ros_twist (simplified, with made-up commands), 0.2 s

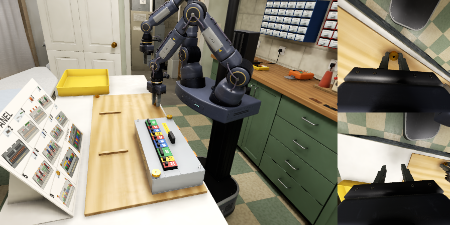R 257 -400 184, -1 0 -100, -2 100 0, 42. L 336 -112 28, 0 0 -100, -26 97 0, 25. Base. Camera 861 850 532, -48 -75 -45, -86 51 6

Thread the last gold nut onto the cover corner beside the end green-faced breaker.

right_twist: {linear: {x: 0.000, y: 0.000, z: 0.000}, angular: {x: 0.00, y: 0.00, z: 0.00}}
right_gripper: {position: 0.042}
left_twist: {linear: {x: 0.007, y: 0.032, z: 0.177}, angular: {x: 0.00, y: 0.00, z: 0.19}}
left_gripper: {position: 0.000}
cmd_vel: {linear: {x: 0.000, y: 0.000}, angular: {z: 0.00}}
